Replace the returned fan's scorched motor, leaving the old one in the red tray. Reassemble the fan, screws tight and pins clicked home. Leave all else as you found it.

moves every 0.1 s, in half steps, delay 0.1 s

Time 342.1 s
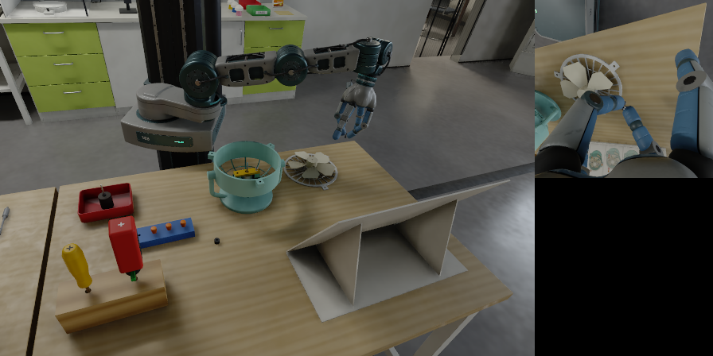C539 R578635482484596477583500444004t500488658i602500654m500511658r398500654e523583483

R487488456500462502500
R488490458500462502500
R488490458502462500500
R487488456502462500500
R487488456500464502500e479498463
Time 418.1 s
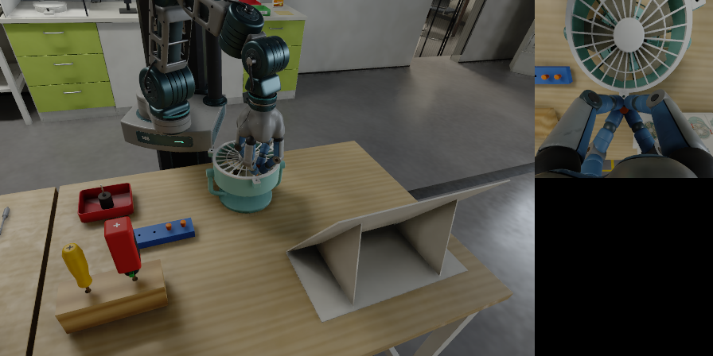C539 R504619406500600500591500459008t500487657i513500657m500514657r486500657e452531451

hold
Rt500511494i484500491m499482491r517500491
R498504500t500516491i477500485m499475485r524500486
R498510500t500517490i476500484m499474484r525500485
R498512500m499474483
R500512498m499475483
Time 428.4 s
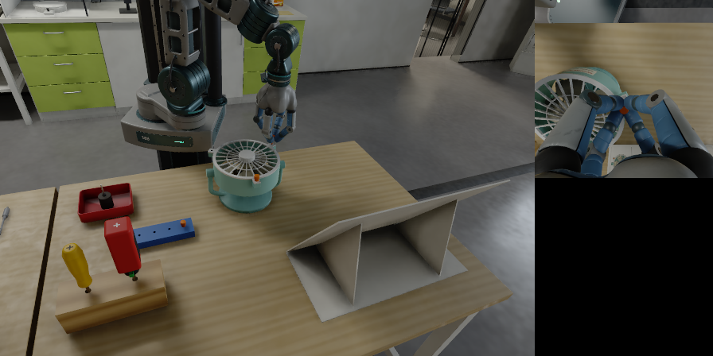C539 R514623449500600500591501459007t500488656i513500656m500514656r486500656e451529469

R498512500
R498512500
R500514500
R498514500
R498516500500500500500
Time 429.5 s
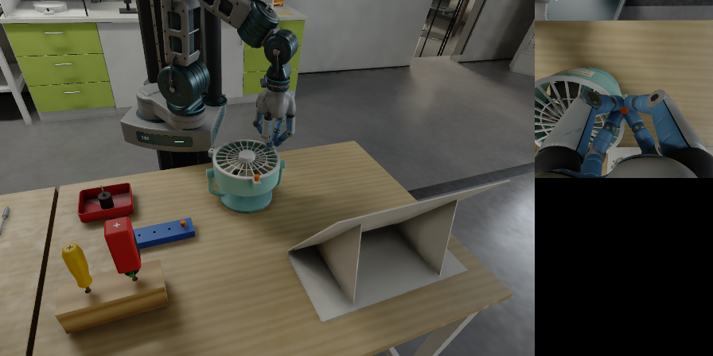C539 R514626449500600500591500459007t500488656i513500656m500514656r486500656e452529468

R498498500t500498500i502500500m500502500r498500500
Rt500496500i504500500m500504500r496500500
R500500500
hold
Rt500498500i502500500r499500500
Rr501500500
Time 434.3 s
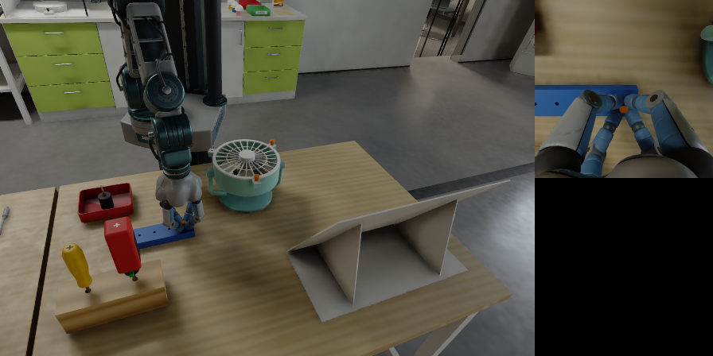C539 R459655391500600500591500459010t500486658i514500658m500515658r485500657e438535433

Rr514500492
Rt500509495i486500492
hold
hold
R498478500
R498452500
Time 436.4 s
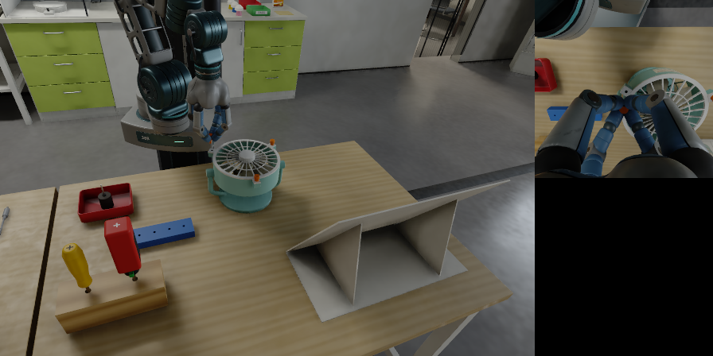C539 R472617435500600499591500459008t500487657i513500657m500514657r486500657e416535478

hold
R498500502500500500500
hold
hold
Rt500510494i483500490m500483490r517500490
R500504500t500515491i476500485m500476485r524500485
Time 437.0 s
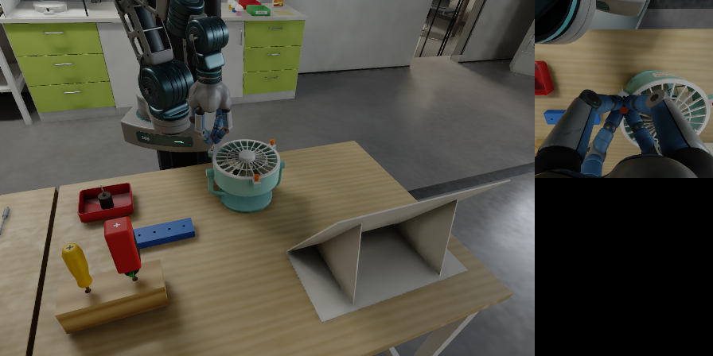C539 R472619436500600500591500459008t500487657i513500657m500514657r486500657e416535478

R502510500t500516491i475500484m500475484r524500484
R502512500r524500484
R502512500
R500510500
R500510500e498496488
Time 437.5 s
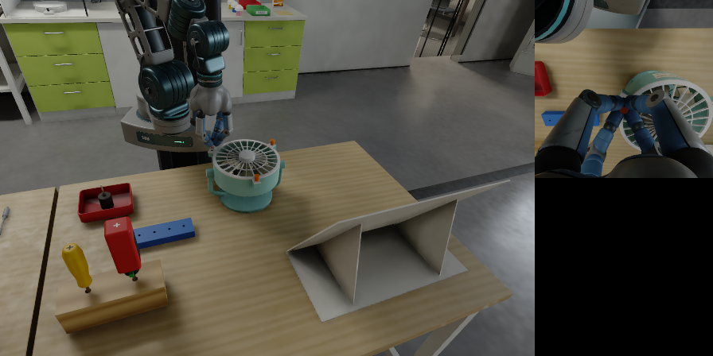C539 R472621436500600500591500459007t500487656i513500657m500514657r487500656e417535478

R500510500e490494480
R498510500e489494478
R498510500e492494479
R500512500e494494481
R500512500e497496482
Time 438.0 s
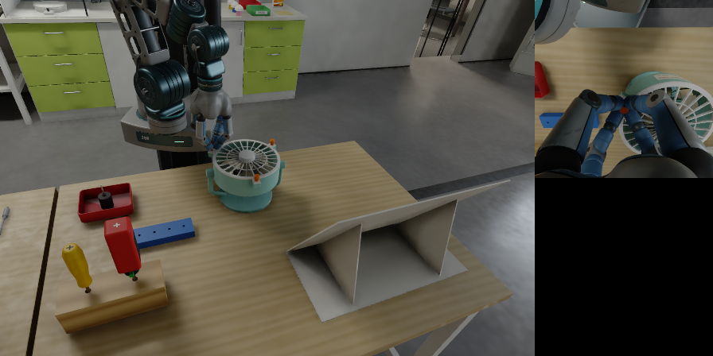C539 R472624436500600499591500459007t500487656i513500657m500514657r487500656e415533473

R500512500e497496484
R498514500e499494484
R498516500e501494484
R500518500e501496485
R500514500e502498491
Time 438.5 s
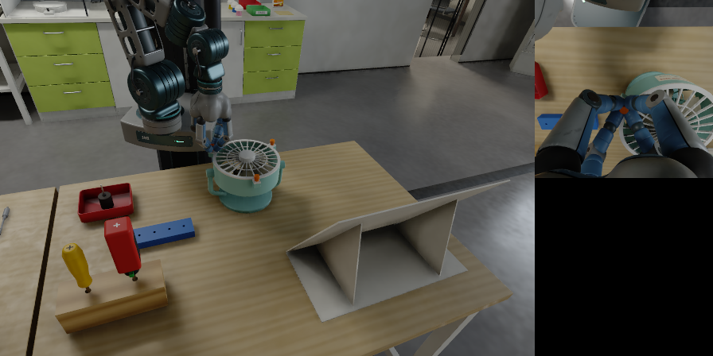C539 R472626436500600499591500459007t500487656i513500657m500514657r487500656e414532469

hold
hold
R498504500t500508496i487500493m500487493r513500493
R498498500t500501500i501500500m500501500r501500500
R500498500t500498500i502500500m500502500r498500500
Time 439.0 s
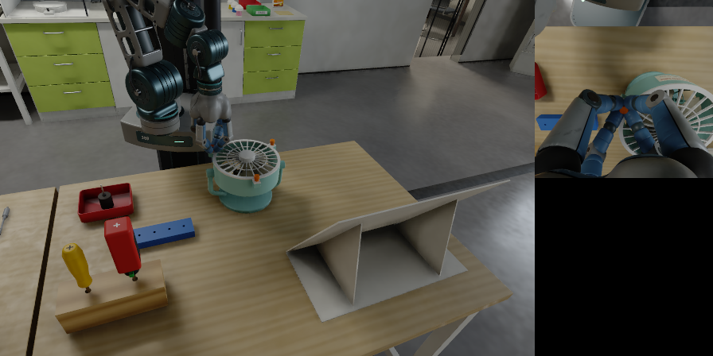C539 R472626436500600499591499459008t500487656i513500657m500514656r486500656e414532468

Rt500496500i504500500m500503500r496500500e498496492
Rm500502499
hold
Rt500498500i503500500m500502500
Rt500498500m500502501r499500500
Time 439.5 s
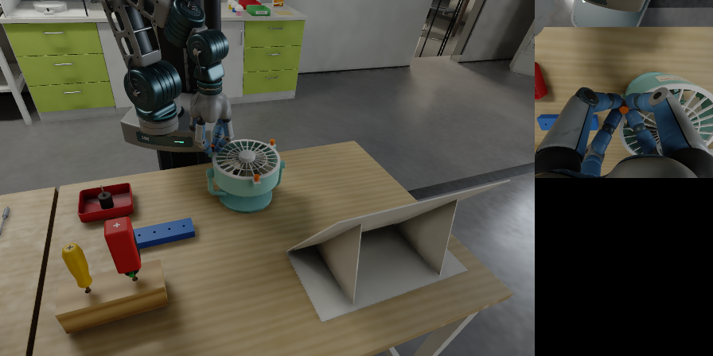C539 R472626436500600500591500459015t500483657i517500657m500517656r482500657e414532467

R500496500m500502501r498500500
R500472500t500498501r498500501e485500497
R495446497e471502498
R475428489
R455420478t500494500i507500500m500507500r494500500
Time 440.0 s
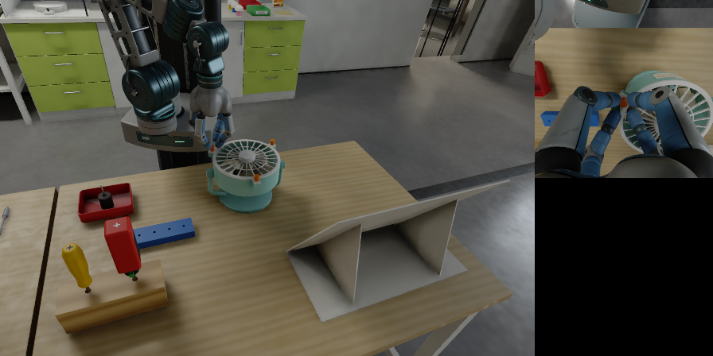C539 R472620436500600499591500459020t500480657i520500657m500519657r480500657e410532467

R437424470t500486500i515500501m500515501r486500500
R426432464t500487500
R421436461i509500500m500509500
R423438462
R439450471
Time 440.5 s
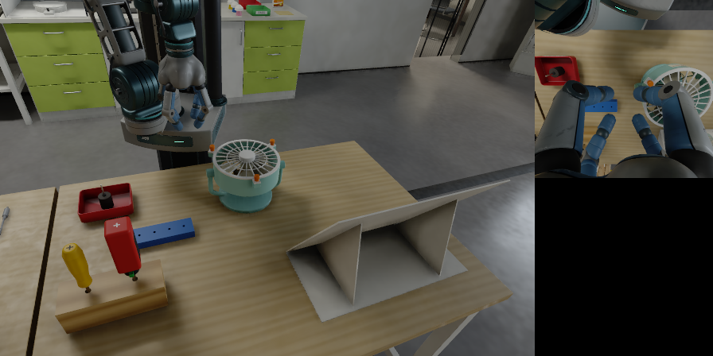C539 R456600428501600500591499459048t500466658i533500658m500533658r467500658e399535474

R457466480
R480484490
R493496495
hold
hold
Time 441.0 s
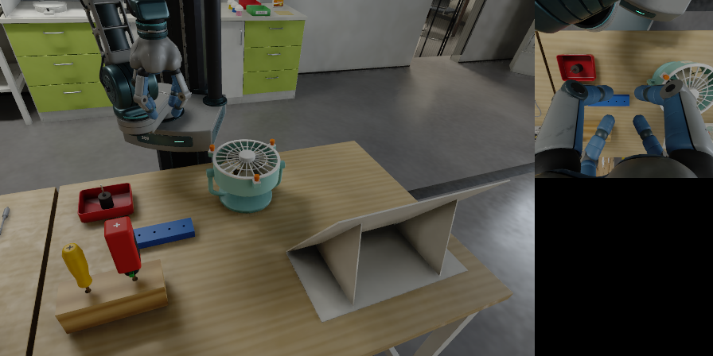C539 R446592423500600500591500459050t500466658i535500657m500534657r466500658e397535476

hold
hold
hold
hold
hold
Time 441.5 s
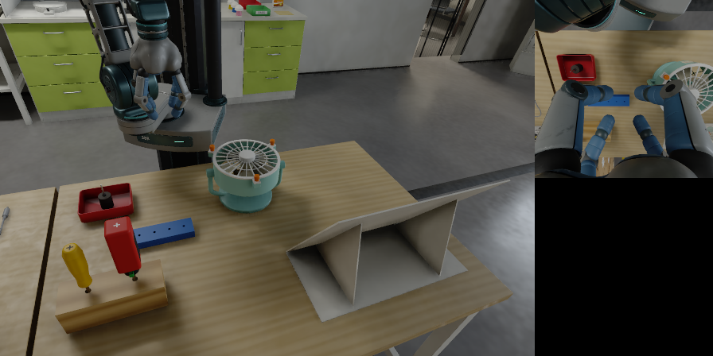C539 R446592423500600500591500459050t500466658i535500657m500534657r466500658e397534476

hold
hold
hold
hold
hold
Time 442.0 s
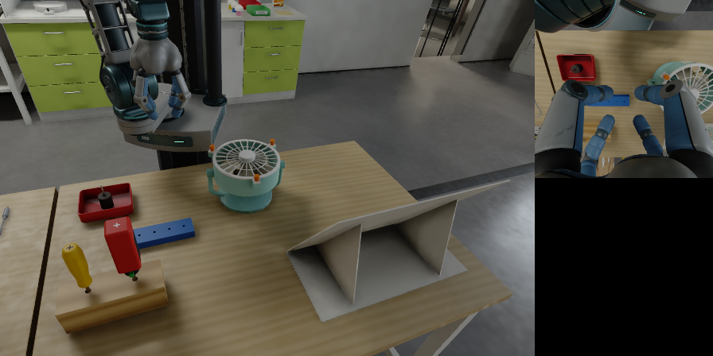C539 R446593423500600500591500459050t500466658i535500657m500534657r466500658e397534476

done
